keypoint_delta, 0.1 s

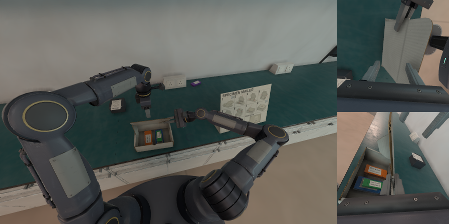R -17 565 425, -91 41 9, -17 -54 82, 7. L -114 462 419, 0 100 0, 20 0 -98, 64. Base. Camera 740, 0 75 66, 100 0 0

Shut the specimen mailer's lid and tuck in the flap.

R500501501501499503502504496 L500500499499499501499499501 B500500500
